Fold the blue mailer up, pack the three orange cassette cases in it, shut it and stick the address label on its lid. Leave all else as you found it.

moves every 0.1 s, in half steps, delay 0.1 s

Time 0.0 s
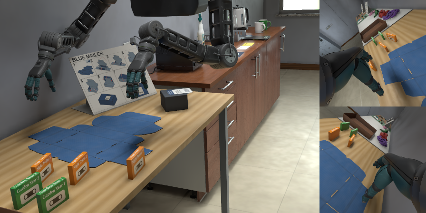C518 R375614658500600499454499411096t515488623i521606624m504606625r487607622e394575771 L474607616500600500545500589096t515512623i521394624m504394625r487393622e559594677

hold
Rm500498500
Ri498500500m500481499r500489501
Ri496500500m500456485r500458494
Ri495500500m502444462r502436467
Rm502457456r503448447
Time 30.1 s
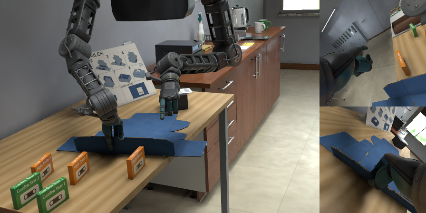C518 R446653606499600497515503599000t516533622i521546624m504546624r489542618e414573657 L498626584499597474504526596000t526416587i527357597m505460564r490463558e565595684

Re521466494 L500468500e500466500
Re527462493 L500466500e500464500
Re529462493 L500466500e500464500
Re529464493 L500468500e500468500
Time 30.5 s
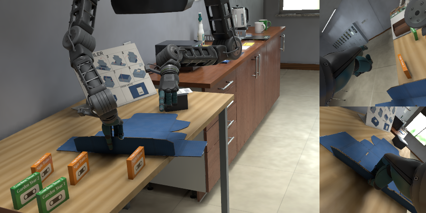C518 R446654606499600497516503599000t516533622i521546624m504546624r489542618e419566656 L498619584499597474504526596000t526416587i527357597m505460564r490463558e565587684

R500498500e525468494 L500474500e500474500
Re517478495 L500482500e500480500
L500490500
hold
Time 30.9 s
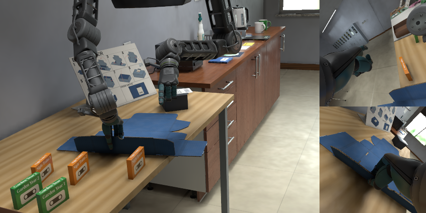C518 R446653606499600497516503599000t516533622i521546624m504546624r489542618e425559654 L498614584499597474504526596000t526416587i527357597m505460564r490463558e565581684

hold
hold
L511516541511524492500
L520534582520548486500
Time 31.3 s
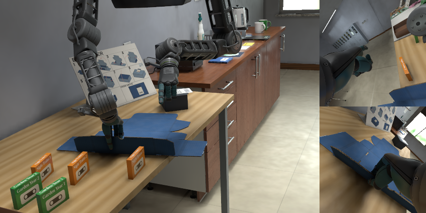C518 R446653606499600497516503599000t516533622i521546624m504546624r489542618e425559654 L498614585499597475506525597000t526416587i527357597m505460564r490463558e565581684

L527542601522550486500
Ri497479488m500498499r502491493 L523544601520542488500
R498500498 L522546604516536489500e579456513
L524548603515534491500e571454512
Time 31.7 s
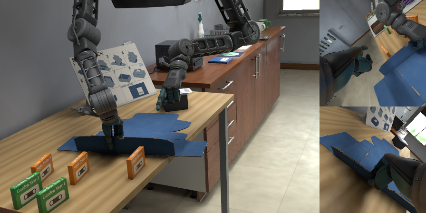C518 R446653606499600497516503599000t516533622i521547624m504546624r489542618e425559654 L503624607503599490541508591000t526416587i527357597m505460564r490463558e584574687

Rr502492494 L525550601515532491500e561456510
L523552600515532491500e550462506
L521554598517532491500e543466501
L523556598516532489500e534470496
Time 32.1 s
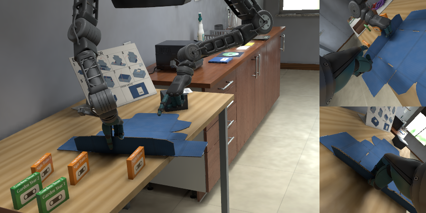C518 R446653606499600497515503599000t516533622i521547624m504546624r489542618e425558654 L509635629509600499562495578000t526416587i527357597m505460564r490463558e597565690

L522560596514534489500
L520566592515532491500
L518576580513526492500
L515578566509518494500
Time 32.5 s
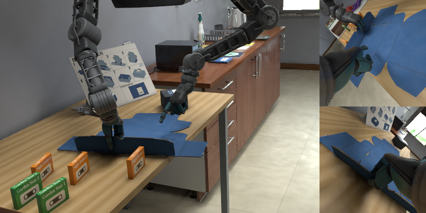C518 R446653606499600497515503599000t516533622i521547624m504546624r488542618e425558654 L514648650517598506578483560000t526416587i527357597m505460564r490463558e603560689

L509550539506510497500
L502518514
L500502500
hold
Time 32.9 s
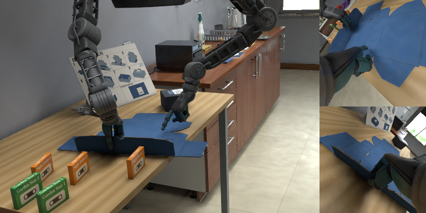C518 R446653606499600497516503599000t516533622i521547624m504546624r488542618e425558654 L516657657520598508581479554000t526416587i527357597m505460564r490463558e602561689

L500500500
L498510500500498500500
L496520503
L496524503500498500500
L496524503500498500500
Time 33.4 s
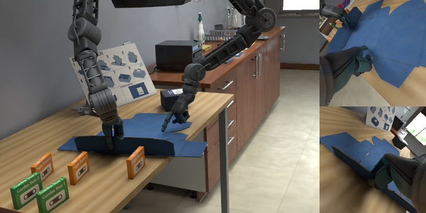C518 R446653606499600497516503599000t516533622i521547624m504546624r488542618e425558654 L515659657520598509581479555000t526416587i527357597m505460564r490463558e600562690

L498520502
Rt499528487 L500514502
L502512500
L500510500i501503503
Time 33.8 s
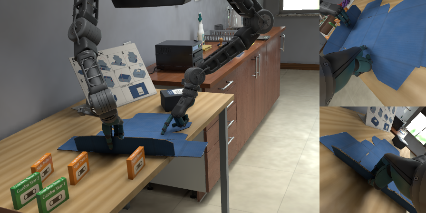C518 R446653606499600497516503599000t516533622i521547624m504546624r489542617e425558654 L515663658518598508581480556000t526416587i526355595m505460564r490463558e599563691

Li501505505
Li501506507
Li502506507
Li503505506
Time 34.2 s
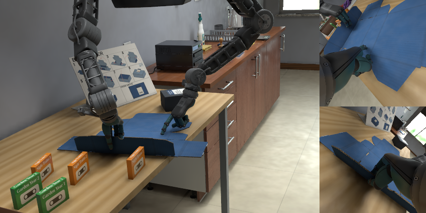C518 R446653606499600497516503599000t516533622i521547624m504546624r489542617e425558654 L514663658517598508581482556000t526416587i526356596m505460564r490463558e599563692

R500496500 Li503505506
R501472506500500498500 L502510502
R502446512499500496500
R503436518495500497500 Li501505506
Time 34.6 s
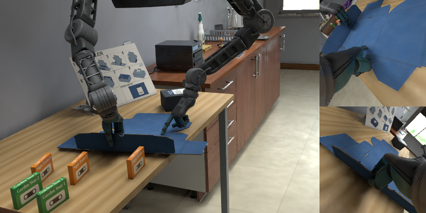C518 R446649607500600497515503599000t516533622i521546624m504546624r489541617e421559655 L515663657516598507581483556000t526416587i528356597m505460564r490463558e599563692

R507438527488500500500e415510535 L503512504i500505505
R510440535483500505500e415504537 Li499505505
R511438543479500506500 L500510502i499503503
R518434556473500507500 L502510502505500491500i499505504
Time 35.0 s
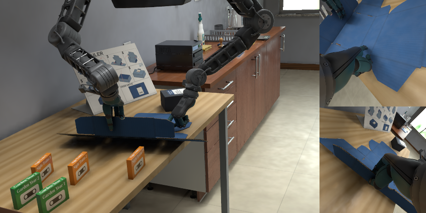C518 R448634613497599484515516598000t516533622i521546624m504546624r488542617e400562666 L514664658515599507581483556000t526416587i527356596m505460564r490463558e599563692

R522434567471500507500 Li500505505
R523440575471500509500 Li500506506
R526450579469500509500 Li501506507
R527460585469500509500 L504512501i502505506
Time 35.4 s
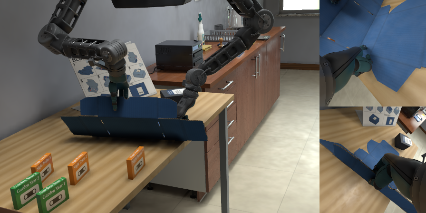C518 R452623626491593465513536592000t516534622i521547624m504546624r488542618e390563675 L514664658515599507581483556000t526416587i526356596m505460564r490463558e599563692

R527472589471502507500 L502512502
R528484593471502507500 Li502505506
R528496595465500510500 Li502505506
R528508595458500513500e507524552 Li501505506
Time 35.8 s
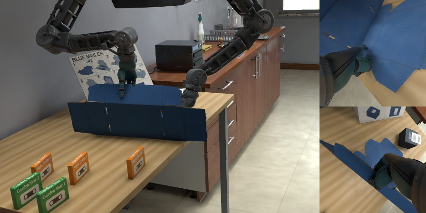C518 R457618645484582444511557581000t516534622i521547624m504546624r488542618e385565685 L514664658515599507581484556000t526416587i527355595m505460564r490463558e599563692

R528522593452500514500e519532562
R528532593447500513500e527532560 Li498505506
R522528571457498509500 Li497505506
R512514534477498506500 Li495505506
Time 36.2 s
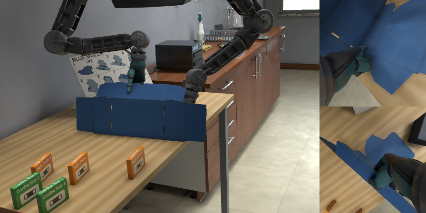C518 R463622665476552418503585553000t516534622i521547625m504546624r489541617e389572698 L514664658515599507581484556000t526416587i528355595m505460564r490463558e599563692

L503510495i494506507
R502500498500498500500 Li493506507
Li492507508
R494492477514498498500 Li492508509
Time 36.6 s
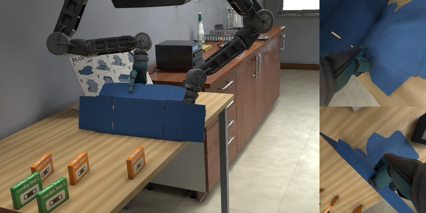C518 R463623666476550417502586551000t516534622i521547625m504546624r489541617e390573699 L514664659515599507582484555000t526416587i526355595m505460564r490463558e599563692

R481474436539500491500t498527488i497477487 L505512495i493509510
R471466400554500485500 Li495511511
R468472382558498482500 Li500508509
R469486376554498483500 L508502497i504506506
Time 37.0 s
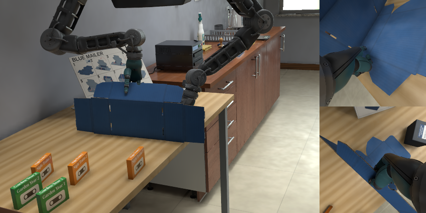C518 R458618649481577439509563577000t516534622i521547625m504546624r489541617e386568690 L514664658514599507582484555000t526416587i522356596m505460564r490463558e599563692

R470504373548498484500 L510480498i509505505
R473518391536500486500r502494496 L526464496503500491500i512504503
R482520430517500493500 L571470486497508496500i512502500
R489520461 L611484475492514499500i500497497
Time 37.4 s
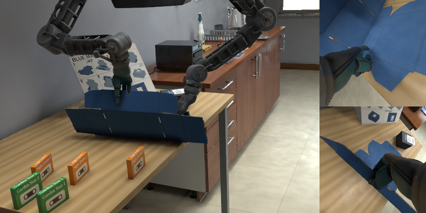C518 R453621629490591461514541590000t515534622i521547625m504546624r489540616e388565679 L518659657517598507581482555000t526416587i532360600m505460564r490463558e602561691

R493520471502500500500 L630490468487518504500i494496497
R488528468506500497500 L617492470483518507500
R486542456510500496500 L588494479485514507500i496499499
R483556450513500496500 L557498490490510504500
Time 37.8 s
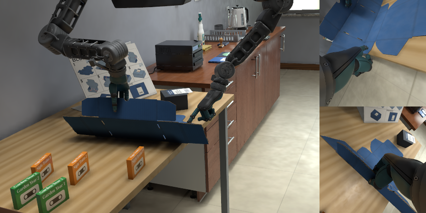C518 R451626622491593464514537592000t515534622i521547625m504545623r489540616e390564676 L543657650514599494588490546000t526416587i528357597m505460564r490463558e617544685

R483570448517500495500r501496498 L527500493
R486576454517500495500
R490574463513500496500 Li499500500
R492566475508500497500r499499498 L500500502
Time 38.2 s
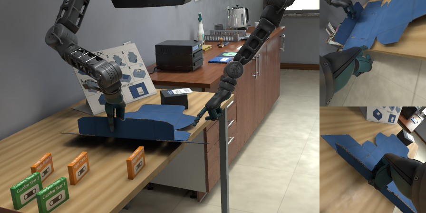C518 R447643611496597477515523596000t516533623i521547625m504545623r491540616e402564666 L548656649513599491590492543000t526416587i527357597m505460564r490463558e619539685

R496556487504500497500
R497544494502500500500
R498534498502500500500
R498524498
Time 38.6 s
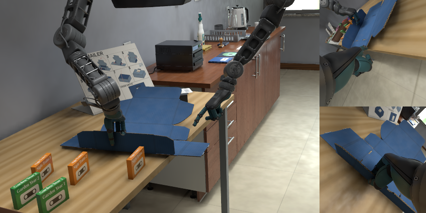C518 R447652609497598481516520597000t515533622i521547625m504546623r489540615e408564664 L548656649513599491590492543000t526416587i527357597m505460564r490463558e619539685

R498512500500500500500
R500504500
hold
hold
R500504500500500500500t499529487i497476486r501499500 L505500493498504498500
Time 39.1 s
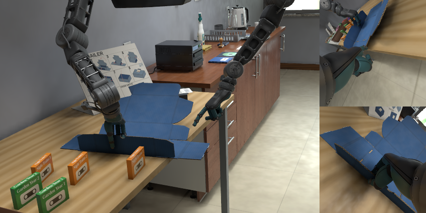C518 R447654609497598481516519597000t515533622i521547625m504546623r489540615e411564663 L548656649513599491590492543000t526416587i527357597m505460564r490463558e619539685

R500506498502500500500 L508500486495508495500
R500508498504498499500 L511500482495510493500
R500510500504498499500 L506502485495508493500
Rr500501500 L480514491495504497500
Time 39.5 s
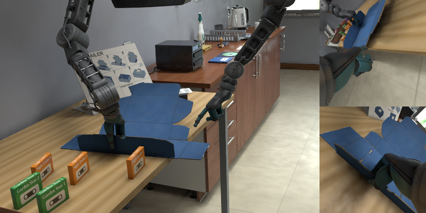C518 R447655608498599483516517597000t515533622i521547625m504545623r489540616e412564662 L550656646515598488592491539000t526416587i527357597m505460564r490463558e620539683

R500510502500500500500 L449526501496502501500
L437524499496500501500
L446514491498500500500
L465488475504502499500
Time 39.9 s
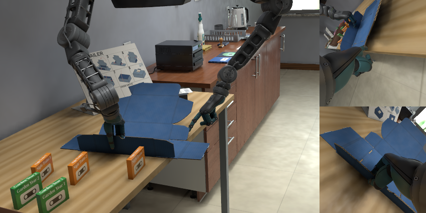C518 R447655608499599485516515597000t515533622i521547625m504545623r489541616e413564661 L541661645516597484592491538000t526416587i527357597m505460564r490463558e615547684

L481464459507506495500i500499499
Rt499530486m501498498r499506504 L485454450510512490500
Rr499505503 L479456451516518485500i500498498
L468458457519522482500i499498497
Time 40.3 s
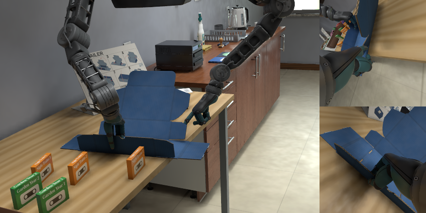C518 R447655608498599484516516597000t515533622i521547625m505546623r489544618e413564661 L535654636521597488594484531000t526416587i527357598m505460564r490463558e615546664

Rm500499500r500501501 L458458467521524480500i498497496
L446460479525524480500i497497496
L439468490527524477500
L434478503526520473500i500498497
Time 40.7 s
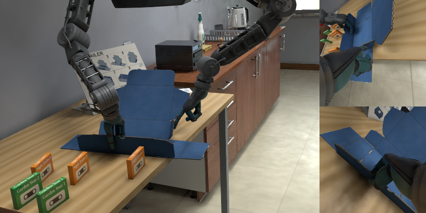C518 R447655608498599485516516597000t515534622i521547625m505546623r489547619e413564661 L528647630533594497594468513000t526416587i526356596m505460564r490463558e610549653

L434492517524516472500i502498498
L442512528518510477500i504499499
L455526532513504482500i506501501
L475522522506502489500i506503503
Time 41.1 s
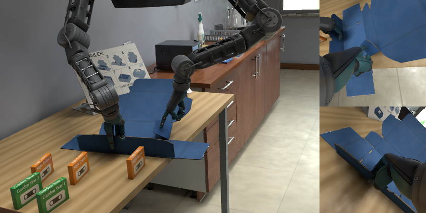C518 R447655608498599485516515597000t515534622i521547625m505546623r489547619e413564661 L515645633550586507586450495000t526416587i526354594m505460564r490463558e594562646

L495506505i504504504
L516480477503500504500i500504505
L532460452503500508500i496503504
L549468429506500509500i492501502
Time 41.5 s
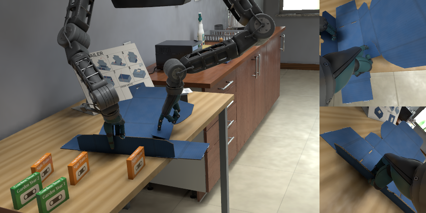C518 R447655608498599485516516597000t515534622i521547625m505546623r489547619e413564661 L513646634554584510584447493000t526416587i531358599m505460564r490463558e590564645

L556488421508500509500i495498498
L557500415509500507500i499497497
L552502410509500507500i502498497
L545506405509502505500i502499498
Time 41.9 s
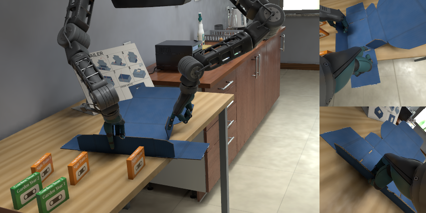C518 R447655608498599485516516597000t515534622i521547625m505546623r489547619e413564661 L524642617549586514587452490000t526416587i525358599m505460564r490463558e597556640

L538510402509502503500i501498497
L530510404508502501500i501495494
L524510403508502501500i501495494
L504514402508502499500
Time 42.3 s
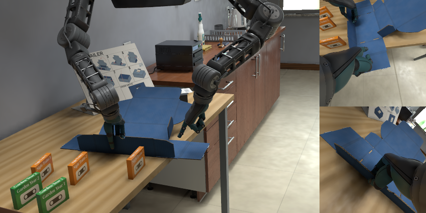C518 R447655608498599484516516597000t515534622i521547625m505546623r489547619e413564661 L533644596547586520588455486000t526416587i527357598m505460564r490463558e592555634

L480516408508502497500i500500499
L454516435507502495500i500501501
L441516465505502495500i500502502
L435516497501502494500
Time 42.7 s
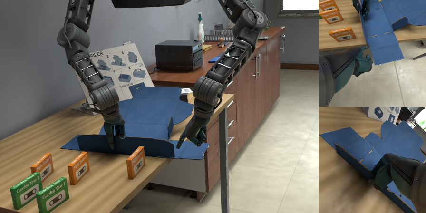C518 R447655608498599485516516597000t515534622i521547625m505546623r489547619e413564661 L529647578548584525588455482000t526416587i527355595m505460564r490463558e574558623

L441514522497502492500
L475506543495502495500
L509498555495500497500
L520496559490498500500
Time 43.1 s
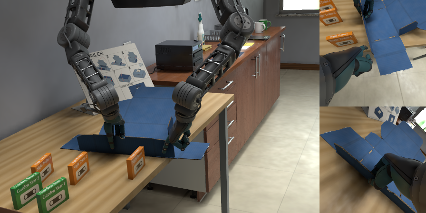C518 R447655608498599485516515597000t515534622i521547625m505546623r489547619e413564661 L518649581552582524585452481000t526416587i527356596m505460564r490463558e566561622

L507496566487496504500i500501501
L493498568483496507500i501502502e563496536
L479500565481496505500i503502503
L460498553481496505500i505501501
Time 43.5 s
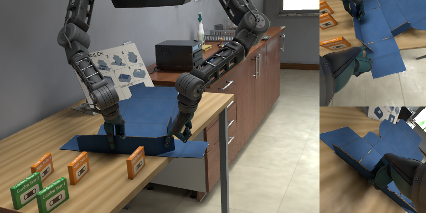C518 R447655608498599485516515598000t515534622i521547625m505547623r489547619e413564661 L520648594550585516587452488000t526416587i525357598m505460564r490463558e581561630

L448498541483496505500i507499499
L443500522484498503500i507497495
L440504504487498504500i505494491
L440504484490498504500i500492489
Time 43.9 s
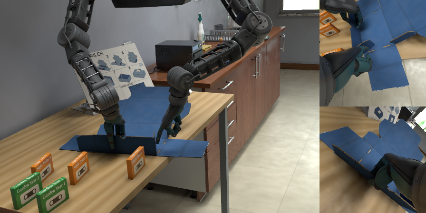C518 R447655608498599485516515598000t515534622i521547625m505547623r489547619e413563661 L509648602547588506588453498000t526416587i530359600m505460564r490463558e582563634

L450504470494498503500i494492490
L470502477i488498498
L497500492i487503505
Rt500530486i497475485m500499500r500499500 L524494512502500498500i487504505
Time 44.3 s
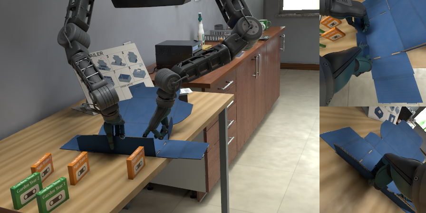C518 R447655608498599484516516597000t515533622i521547625m505546623r489547619e413563661 L499649598545589502589455500000t526416587i532353591m505460564r490463558e574565633

L551488524506500497500i487504505
L567488525512498498500i492506506
L574490518516494499500i501505506
R501510504 L580492503521492503500i508501502
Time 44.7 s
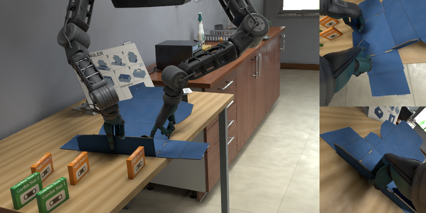C518 R447655608498599484516516597000t515533622i521547624m505546623r489546619e413563661 L507647602545589506589455498000t526416587i517358598m505460564r490463558e582563634

L581494496521492505500i509497498
L552496495515494504500i506496496
hold
Li501498497
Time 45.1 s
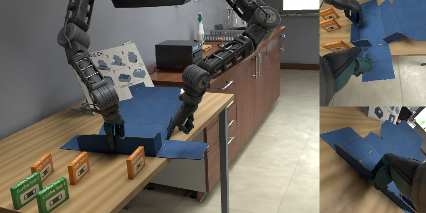C518 R447655608498599484516516597000t515533622i521547625m505546624r489546619e413563661 L522645602543588520590457497000t526416587i526357598m505460564r490463558e591558636

Li501497496
hold
Li501497495
hold
L503502504
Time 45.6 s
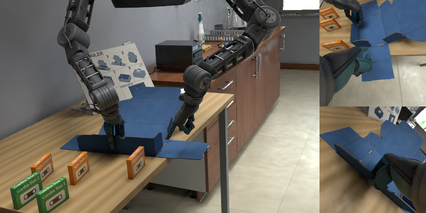C518 R447655608498599484516516597000t515533622i521547624m505546624r489546619e413563661 L522646602543588520590457496000t526416587i527356597m505460564r490463558e591558636

hold
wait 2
Lt500501502i499499498
Lt497513517i496507508m501499502r500499501
Lt493543536i492521519m501499505r500499503
